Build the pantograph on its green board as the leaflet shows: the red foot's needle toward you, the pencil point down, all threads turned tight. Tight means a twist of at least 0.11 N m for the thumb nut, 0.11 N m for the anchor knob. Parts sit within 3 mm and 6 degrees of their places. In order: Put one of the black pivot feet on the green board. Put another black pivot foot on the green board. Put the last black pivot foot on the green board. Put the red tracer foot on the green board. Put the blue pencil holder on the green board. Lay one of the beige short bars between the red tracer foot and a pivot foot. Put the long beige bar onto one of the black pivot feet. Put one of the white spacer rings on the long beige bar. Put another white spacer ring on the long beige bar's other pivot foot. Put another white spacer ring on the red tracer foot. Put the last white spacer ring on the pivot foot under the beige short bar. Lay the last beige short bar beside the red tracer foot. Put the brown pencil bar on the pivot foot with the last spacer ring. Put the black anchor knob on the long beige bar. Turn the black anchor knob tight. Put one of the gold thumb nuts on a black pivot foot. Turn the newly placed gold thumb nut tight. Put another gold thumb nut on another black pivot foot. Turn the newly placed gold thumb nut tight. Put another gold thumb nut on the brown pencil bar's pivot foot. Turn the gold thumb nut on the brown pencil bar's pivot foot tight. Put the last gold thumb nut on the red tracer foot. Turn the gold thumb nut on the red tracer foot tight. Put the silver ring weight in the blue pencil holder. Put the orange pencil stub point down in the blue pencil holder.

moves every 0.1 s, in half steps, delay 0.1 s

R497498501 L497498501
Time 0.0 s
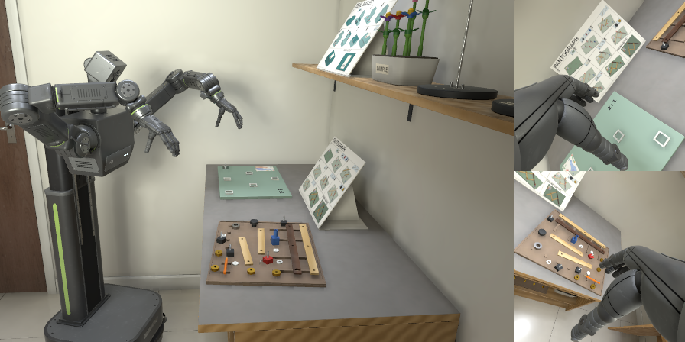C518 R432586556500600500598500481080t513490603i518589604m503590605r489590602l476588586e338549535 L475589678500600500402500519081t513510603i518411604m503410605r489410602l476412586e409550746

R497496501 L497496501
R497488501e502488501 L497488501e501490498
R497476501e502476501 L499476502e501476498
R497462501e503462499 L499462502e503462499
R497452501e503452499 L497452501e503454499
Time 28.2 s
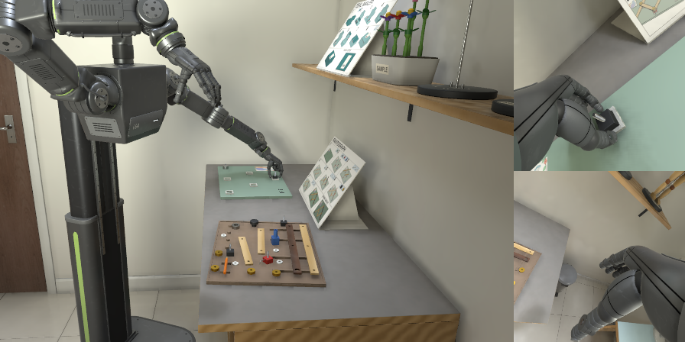C518 R471535481500600500595500470080t513490603i518589604m503590605r489590602l476588586e375498469 L530659728502600496401501489020t513484605i513438605m506463558r491466551l481466546e460579685

L498446499m500500503l501501503
L511416478r500500502l501500503
L525402447r500500502
L543420412
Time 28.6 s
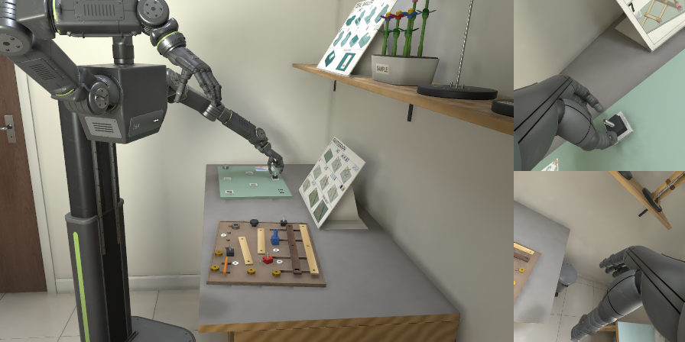C518 R471535481500600500595500470080t513490603i518589604m503590605r489590602l476588586e375498469 L531652727502600496401501488021t513484605i513438605m506463562r491466553l482467549e454570695

L561452382500502500500r500500501
L572480364r500500501
L573492355500502500500
L565496352500502500500
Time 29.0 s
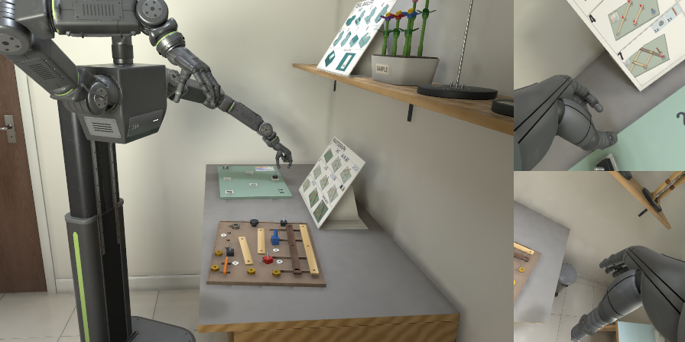C518 R471535481500600500595500470080t513490603i518589604m503590605r489590602l476588586e375498469 L541642709501600497401501489021t513484605i513438605m506463562r491466555l482467550e456559697

L554496351
L543496346
L533494343501500498500
L518496341503500499500
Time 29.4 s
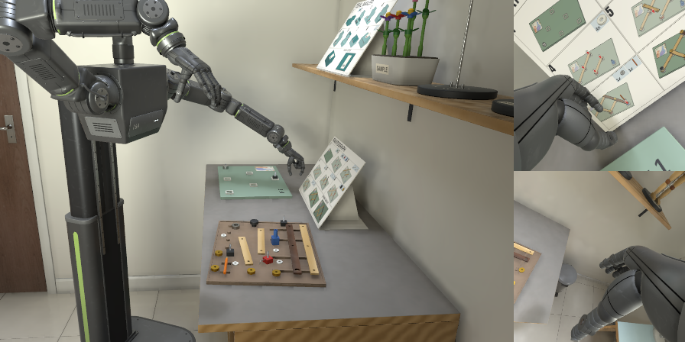C518 R471535481500600500595500470080t513490603i518589604m503590605r489590602l476588586e375498469 L553642679501600497400500490021t513484605i513438605m506463562r491466555l482467550e465563689

L505496340
L489496342
L477496342e528524456
L462498345500502500500e526524457
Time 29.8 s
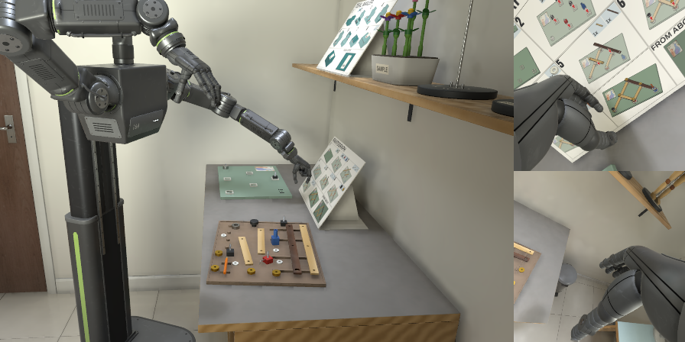C518 R471535481500600500595500470080t513490603i518589604m503590605r489590602l476588586e375498469 L555641654501600498400500490021t513484605i513438605m506463562r491466555l482467550e469567684

L452498346502504501500e526526453
L442498351502504501500e522530451
L436498353502504501500e523532446
L431504359500506500500e521536441
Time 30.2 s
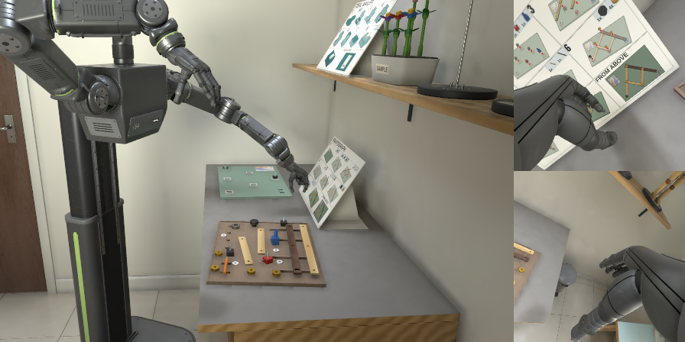C518 R471535481500600500595500470080t513490603i518589604m503590605r489590602l476588586e375498469 L548641626500600499400500492021t513484605i513438605m506463562r491466555l482467550e474572676

L429512362500506500500e518540434
L441530393500506500500
L462550431
L482548468
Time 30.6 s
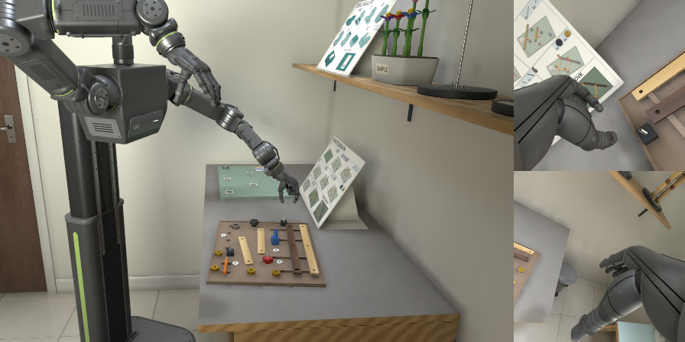C518 R471535481500600500595500470080t513490603i518589604m503590605r489590602l476588586e375498469 L536643601501600499400501495021t513484605i513438605m506463562r491466555l482467550e477579665

L490530489
L496510500
hold
hold
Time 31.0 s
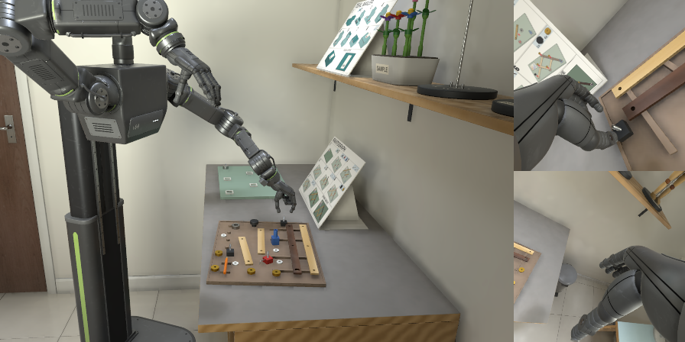C518 R471535481500600500595500470080t513490603i518589604m503590605r489590602l476588586e375498469 L534650597500600499400500496021t513484605i513438605m506463562r491466555l482467550e477583661

hold
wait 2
L501500503
hold
hold
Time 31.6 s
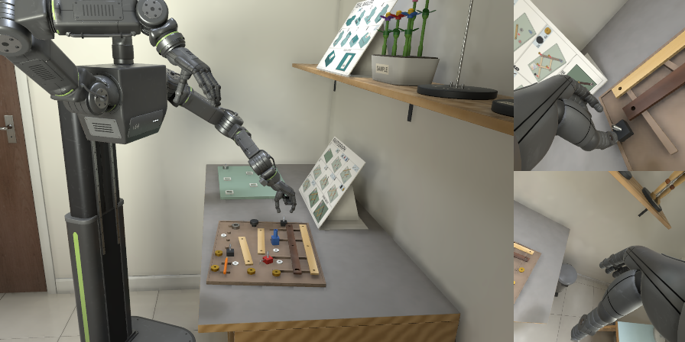C518 R471535481500600500595500470080t513490603i518589604m503590605r489590602l476588586e375498469 L534650597500600499400500496021t513484605i513438605m506463562r491466555l482467550e477583661

hold
L495518501502498501500t500501500i500498500
L490536501
L490546501
L495542501
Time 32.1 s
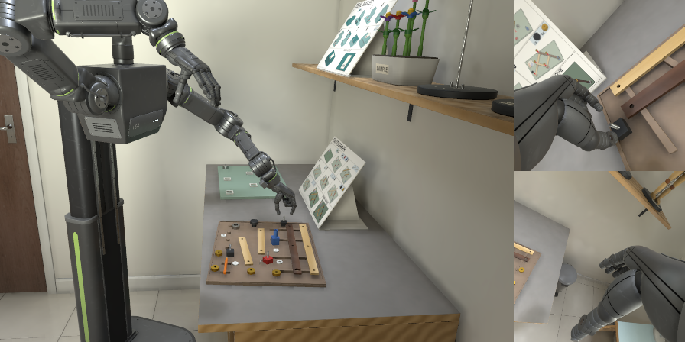C518 R471535481500600500595500470080t513490603i518589604m503590605r489590602l476588586e375498469 L534653597500600500400500495022t513484605i513437605m506463562r491466555l482467550e476584660

L497534501
L499528502
L497518501
hold
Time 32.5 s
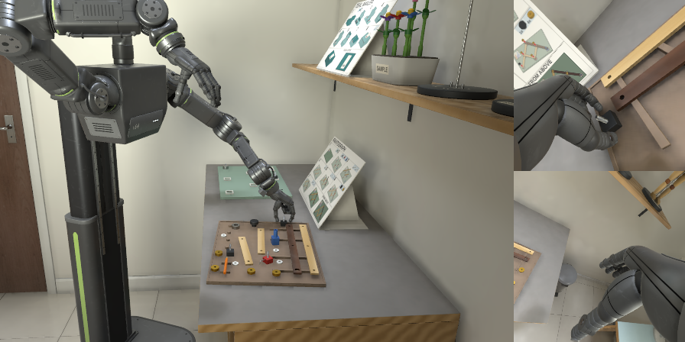C518 R471535481500600500595500470080t513490603i518589604m503590605r489590602l476588586e375498469 L533660598500600500400500495022t513485605i513436605m506463562r491466555l482467550e475587658

hold
hold
Lt500496500i500503500
Lt500494500i500505500
Lt500494500i500505500
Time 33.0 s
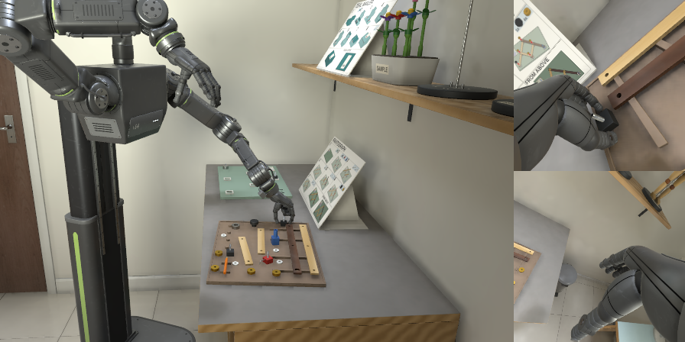C518 R471535481500600500595500470080t513490603i518589604m503590605r489590602l476588586e375498469 L533661597500600500400500495020t513483605i513438605m506463562r491466555l482467550e475587657

Lt500495500i500505500
Lt500495500i500505500
L499498502t500495500i500505500
Lt500499499i500502499
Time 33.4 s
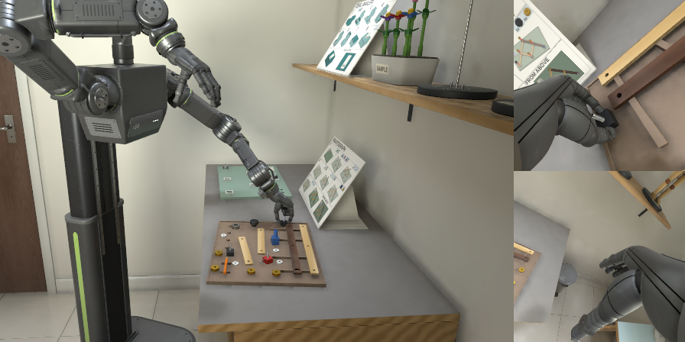C518 R471535481500600500595500470080t513490603i518589604m503590605r489590602l476588586e375498469 L533661597500600500400500495011t513477605i513443606m506463562r491466555l482467550e475587657

Lt500495498i501506498r500500499
Lt500490497i501510497m500500497r500500498l500500498
Lt501487496i502511497
L499496502t501488497r500500498l501500498
L499482502m500500497r500500498l501500498
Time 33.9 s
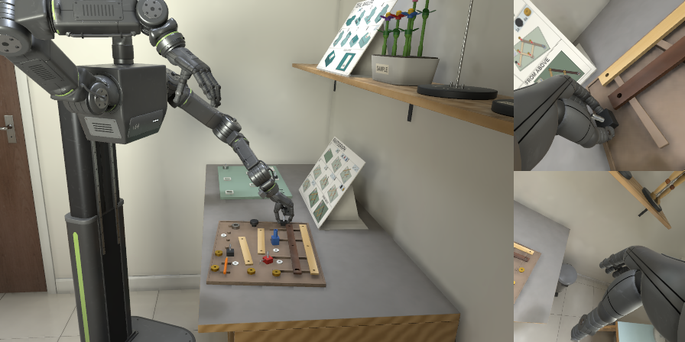C518 R471535481500600500595500470080t513490603i518589604m503590605r489590602l476588586e375498469 L533661597500600500400500495010t513476604i513444605m506463560r491466554l482467548e475587657

L499466502i501511497r500500498e508482510
L497450501m500500497r500500498l500500498e511476516
L497444501e511474516
L499458502m500500498r500500498l500500498
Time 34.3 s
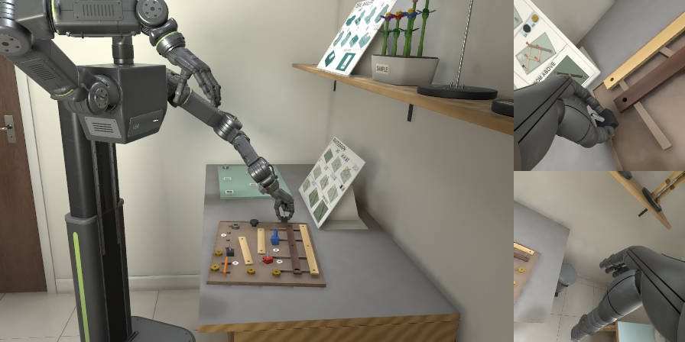C518 R471535481500600500595500470080t513490603i518589604m503590605r489590602l476588586e375498469 L533656597500600500400500495010t513476604i513444605m506463557r491466551l482467546e476585659

L499478502
Lm500500498r500499498l500499498
hold
hold
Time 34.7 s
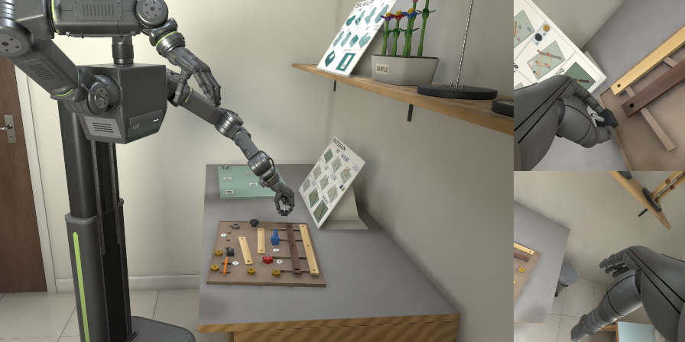C518 R471535481500600500595500470080t513490603i518589604m503590605r489590602l476588586e375498469 L533651598500600500400500495010t513476604i513444605m506463554r492465549l482466544e477583661

L499492532500490500500m500499499r500499498l500499499
L500488567500478500500
L500488609500466500500
L500494640500456500500
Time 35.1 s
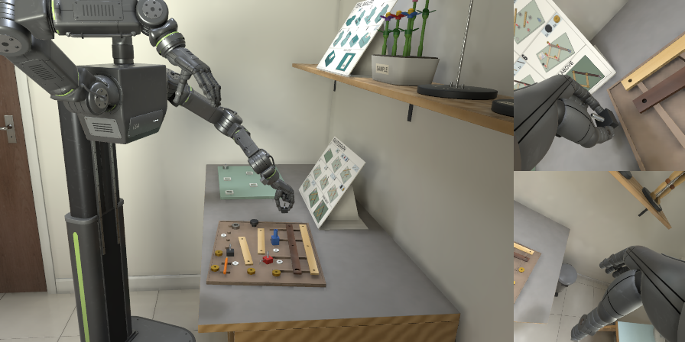C518 R471535480500600500595500470080t513490603i518589604m503590605r489590602l476588586e375498469 L534650604500600500401500487010t513476604i513444605m506462553r492464547l482465543e476582664

L500498656500450500500e468472574
L497500661500448500500e467468571
L493500661500448500500e467466567
L488498661503448499500e462466564
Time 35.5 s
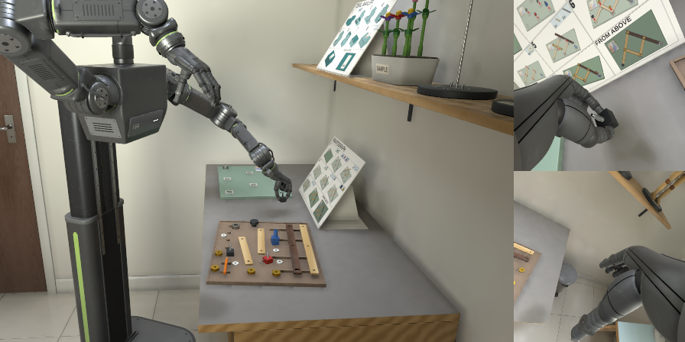C518 R471535481500600500595500470080t513490603i518589604m503590605r489590602l476588586e375498469 L533649632500600500409500458010t513476604i513444605m506462553r492464547l482465543e470577677

L482498659502450501500e463464557
L478498659502450501500e464462553
L473500659500450500500e464462548
L469500658503448499500e464462544
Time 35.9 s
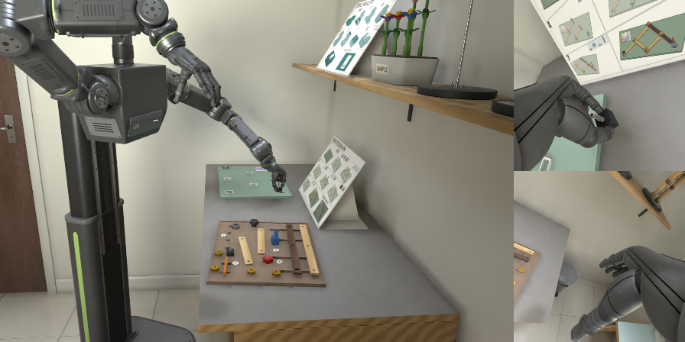C518 R471535481500600500595500470080t513490603i518589604m503590605r489590602l476588586e375498469 L530649660500600500427500432010t513476604i513444605m506462553r492464547l482465543e463571688

L464498658503450499500
L461498656502450501500
L456498653502452501500
L449498651502452501500
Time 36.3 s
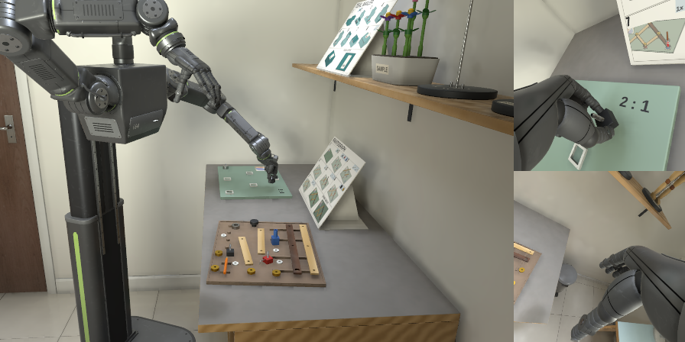C518 R471535481500600500595500470080t513490603i518589604m503590605r489590602l476588586e375498469 L523650689500600500452500413010t513476604i513444605m506462553r492464547l482465543e456564695

L445498651502452501500
L442498649500452500500
L436498646500454500500
L433498644502454501500
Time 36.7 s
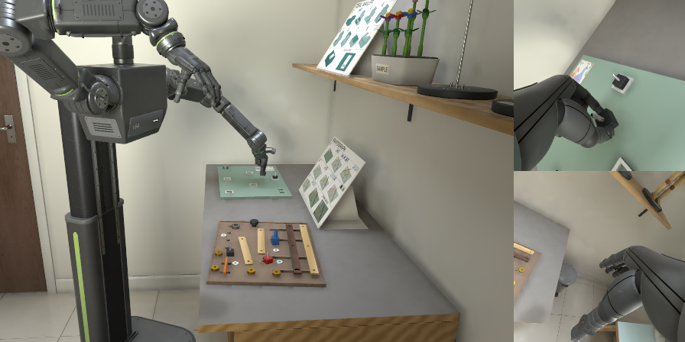C518 R471535481500600500595500470080t513490603i518589604m503590605r489590602l476588586e375498469 L512650719499600500483500401010t513476604i513444605m506462553r492464547l482465543e450557701

L429498642502456501500
L431502636502458501500
L445522604502468501500
L465542567502480501500
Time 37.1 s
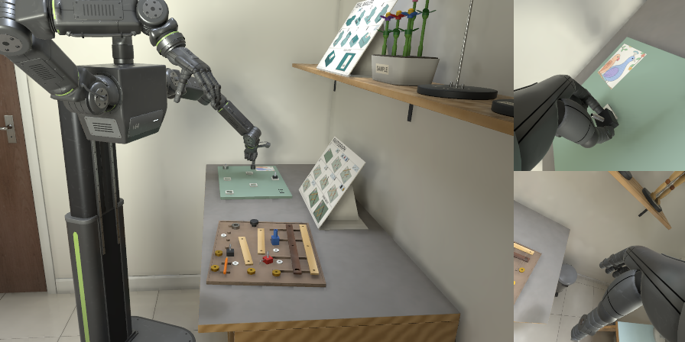C518 R471535481500600500595500470080t513490603i518589604m503590605r489590602l476588586e375498469 L501650741499600500506500400010t513476604i513444605m506462553r492464547l482465543e448556702

L482538531502490501500
hold
hold
L498500496
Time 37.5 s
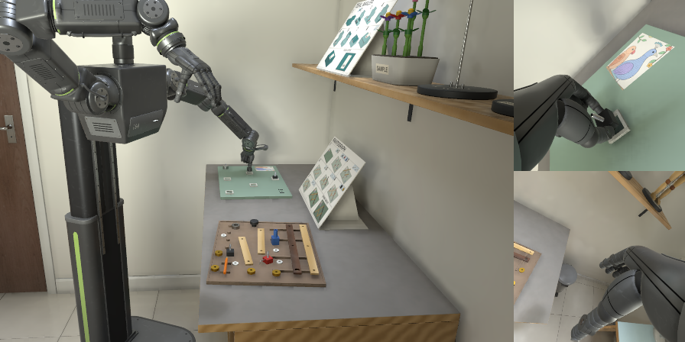C518 R471535481500600500595500470080t513490603i518589604m503590605r489590602l476588586e375498469 L498656747499600500513501401010t513476604i513444605m506462553r492464547l482465543e450562700

hold
hold
hold
L499498497
hold
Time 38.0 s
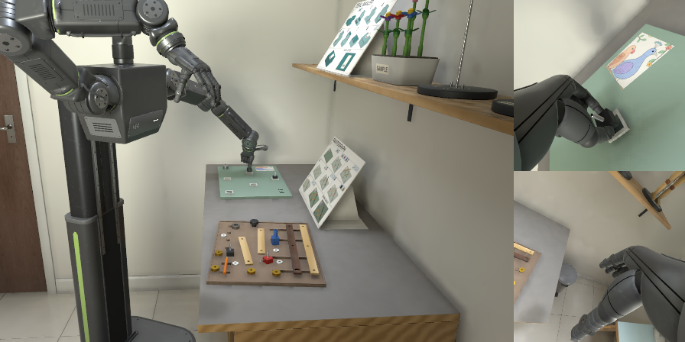C518 R471535481500600500595500470080t513490603i518589604m503590605r489590602l476588586e375498469 L498656747498600500513501401010t513476604i513444605m506462553r492464547l482465543e450562700

L498498496
hold
hold
hold
hold
